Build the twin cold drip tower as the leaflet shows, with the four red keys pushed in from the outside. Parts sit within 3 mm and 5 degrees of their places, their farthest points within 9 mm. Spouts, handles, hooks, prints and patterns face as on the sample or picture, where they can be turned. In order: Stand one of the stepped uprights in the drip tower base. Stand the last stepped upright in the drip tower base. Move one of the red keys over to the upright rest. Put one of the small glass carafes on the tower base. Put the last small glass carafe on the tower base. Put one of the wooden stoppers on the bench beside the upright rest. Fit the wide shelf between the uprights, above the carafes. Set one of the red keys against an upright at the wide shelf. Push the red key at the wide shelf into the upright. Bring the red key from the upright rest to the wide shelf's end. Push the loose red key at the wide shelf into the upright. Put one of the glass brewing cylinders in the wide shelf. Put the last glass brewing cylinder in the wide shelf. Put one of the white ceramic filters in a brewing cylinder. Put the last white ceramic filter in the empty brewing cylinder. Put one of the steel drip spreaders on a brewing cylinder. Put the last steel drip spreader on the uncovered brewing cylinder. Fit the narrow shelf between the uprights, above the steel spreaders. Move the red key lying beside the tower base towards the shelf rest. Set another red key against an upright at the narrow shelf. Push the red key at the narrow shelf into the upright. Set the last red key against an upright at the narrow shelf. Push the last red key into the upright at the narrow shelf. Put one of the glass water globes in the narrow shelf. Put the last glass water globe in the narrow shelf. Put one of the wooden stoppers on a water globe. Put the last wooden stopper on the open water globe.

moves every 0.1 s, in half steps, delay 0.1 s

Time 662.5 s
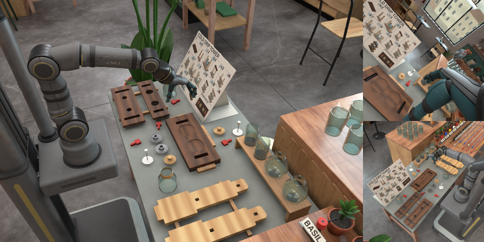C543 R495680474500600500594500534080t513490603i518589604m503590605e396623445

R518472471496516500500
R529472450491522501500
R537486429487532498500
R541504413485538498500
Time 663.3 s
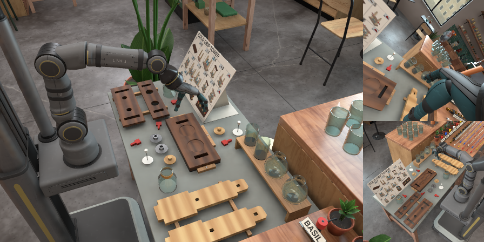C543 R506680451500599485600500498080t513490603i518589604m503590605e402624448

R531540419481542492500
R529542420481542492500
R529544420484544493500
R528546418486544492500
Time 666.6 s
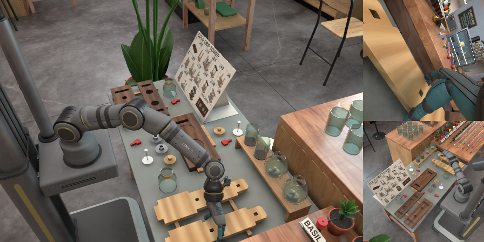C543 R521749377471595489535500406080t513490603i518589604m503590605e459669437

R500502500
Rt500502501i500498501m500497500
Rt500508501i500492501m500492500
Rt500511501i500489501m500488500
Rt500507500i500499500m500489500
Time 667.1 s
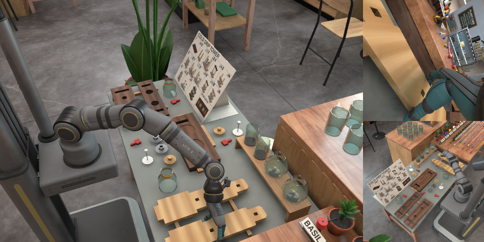C543 R521750377471595489535500406080t513492604i518586605m503586605e459669437

Rt500499500i500504500m500499500
Rt500517502i500489502m500496500
Rt501536499i499475501m500490500
Rt503550492i499466498m500484499
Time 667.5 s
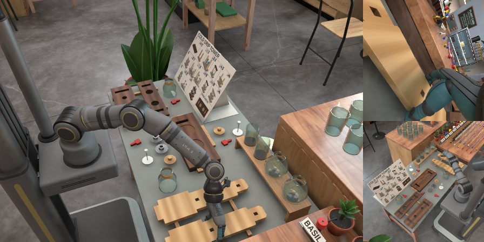C543 R521750377471595489535500406073t513496604i518584606m503581605e459669437

Ri499471499m500483499
Ri499471498
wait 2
R500498500
R500490500
R500476500
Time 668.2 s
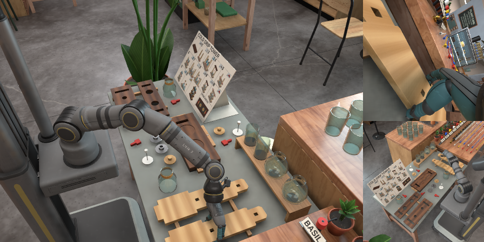C543 R521750377471595489535500406068t513500605i517581605m503581605e459669437

R500452504503496498500
R498430513509490495500
R496416533516482492500
R494410552524474490500
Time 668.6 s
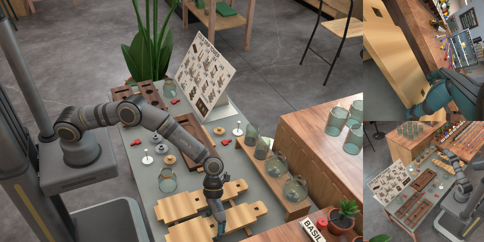C543 R521742378473596491538502408068t513500605i517581605m503581605e458664437

R493414570529470490500
R492424577531468489500t501546491m501482498
R492434580531468489500
R493442581531468489500
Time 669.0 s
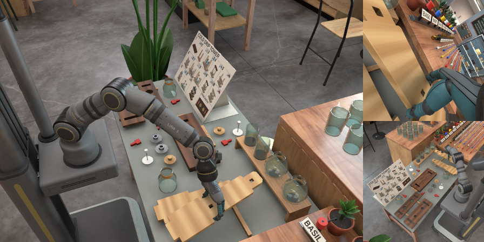C543 R520729390480598503554513417068t513500605i517581605m503581605e448648437

R491446582531468489500
R493450581531468489500
R492452580531468489500
R493456579531466489500
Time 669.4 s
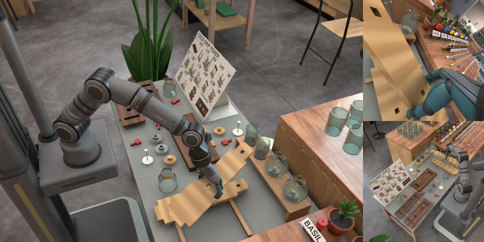C543 R518719406485597518572523434068t512500605i517581605m504581605e436637436

R492458580532466488500
R494460580532466488500
R494462580532468488500
R494464580531468489500
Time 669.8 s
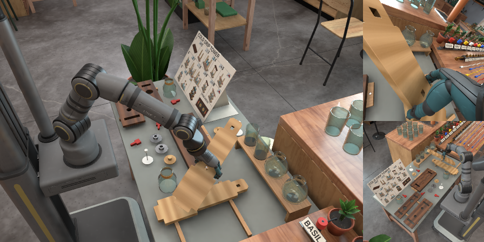C543 R517713418487594531583527452068t512500605i517581605m504582605e430634434

R493466581531468489500e477492481
R493466581532468488500
R494468583532468488500
R495468585533468489500
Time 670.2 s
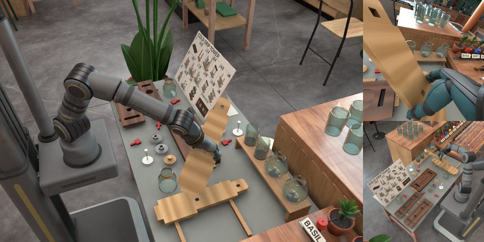C543 R516707433486589544592528473068t511500605i517581605m504582605e426632432

R496470586531468489500t505546491m500481498
R494472587531468489500
R494474592531468489500
R494476595532466488500
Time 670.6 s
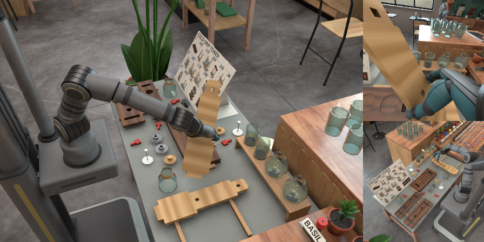C543 R515702448482581556597524496068t512500605i517581605m503581605e424632430

R494480599532468488500
R493488602531468489500
R493504602529470490500
R494522595527472491500
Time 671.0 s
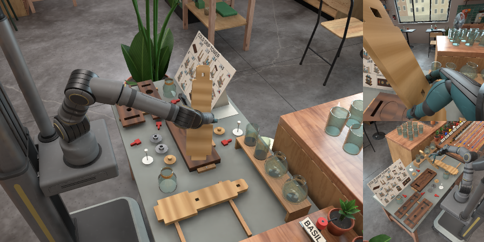C543 R514699466476571566597516519068t512500605i517581605m503581605e426634427

R495540570519482493500
R497550541510490497500
R498548515
R499538503
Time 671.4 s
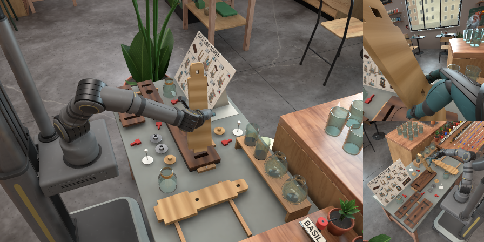C543 R513706477471565570595509531068t512500605i517581605m503581605e432639423

R500520500
hold
hold
hold
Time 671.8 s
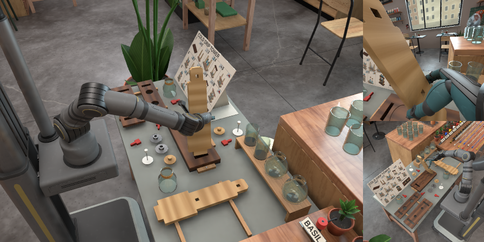C543 R513710477471565570595510531068t512500605i517581605m503581605e434641422

hold
hold
R501498497
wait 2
R502502499
R500506500497500499500
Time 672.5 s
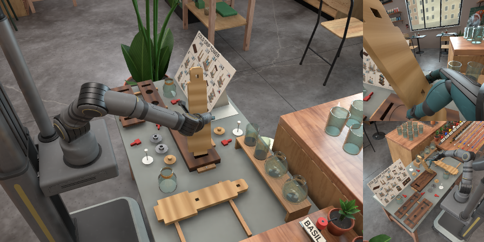C543 R513710477471565570595510530068t512500605i517581605m503581605e434641422

R501510502496500498500
R502510503495500499500
R505506509
R506502510
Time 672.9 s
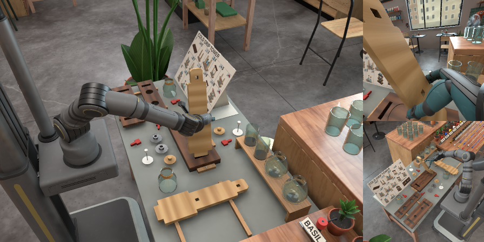C543 R513712478471567569595510530068t512500605i517581605m503581605e435641422

R508500509502500499500
R507498503504500500500
R507496489513500502500
R506494475521498504500
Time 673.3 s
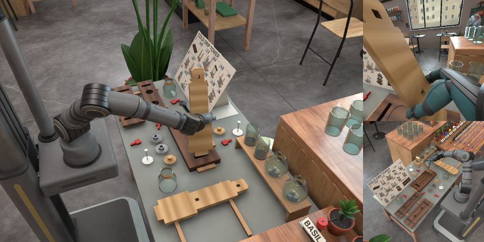C543 R514712479471566569595509530068t513500605i517581605m503581605e436642422

R507494461528498504500
R508494455531498505500
R508494455531498505500
R507494456531498505500
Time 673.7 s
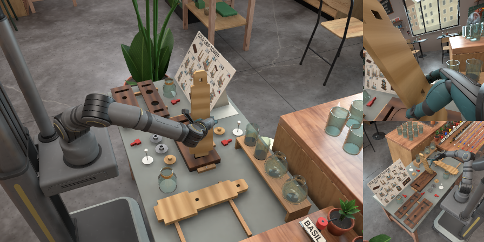C543 R515711473469554578594507533068t513500605i517581605m503581605e437647417

R506498459528498504500
R503502463526500501500e503544463
R502504464523500500500e502542464
R499506468522500501500t502546492i501469499m500482499
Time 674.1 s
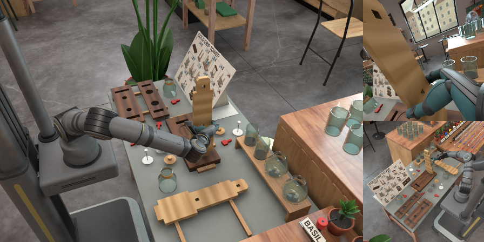C543 R516710466467538587594503534068t514500605i517581605m503581605e439656409

R500506472517500501500
R499508479513500502500
R502506487507500500500
hold
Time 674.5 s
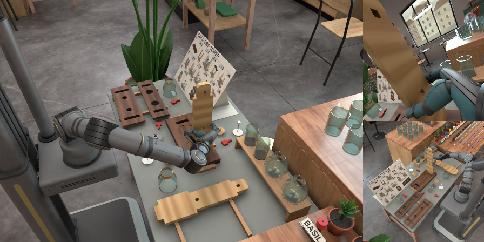C543 R516710461467530590594500534068t514500605i519581606m503581605e439660406

hold
Rt500546491
hold
R500504500
R499504498502500499500
R500508496
R500510496
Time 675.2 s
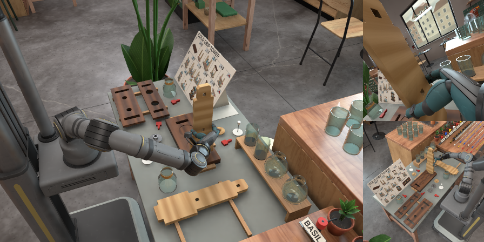C543 R516710461467529590594499534068t514500605i519581605m503581605e439661405

R499516498
R500520500t498545491m500482498
R501522502
R501524502
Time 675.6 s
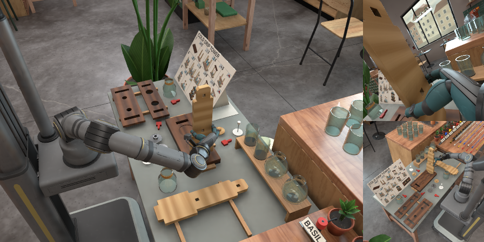C543 R516711460467528590594498534068t516500605i520581606m504581605e439662405

R500526504
R499526503
R500526504
R501526502
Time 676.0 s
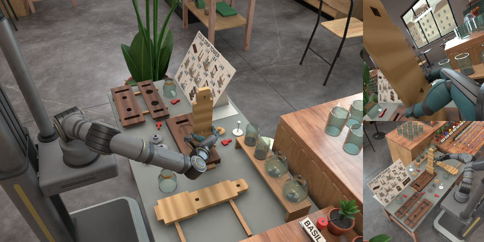C543 R516713460467528590594498534068t516500605i520581606m504581605e440663405

R502526503
R501526502
R499526503t500546492i497469498m499483499
R501528502
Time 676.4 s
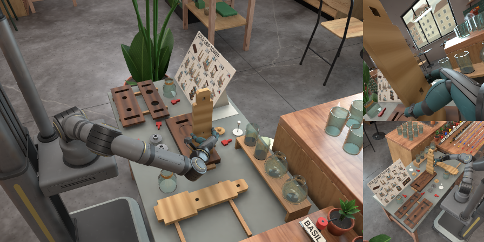C543 R516715461467528590594498535068t518500605i521581606m505581605e440665405

R501530502498500501500
R502532499
R503534501
R503528501t494547492m497484499
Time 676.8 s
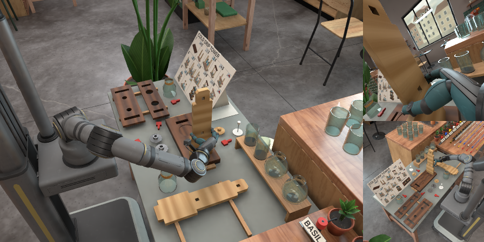C543 R516717461468527591594496535068t523500605i521581606m508581605e441666404

R501520502
R501514502
R501508502
R503504501
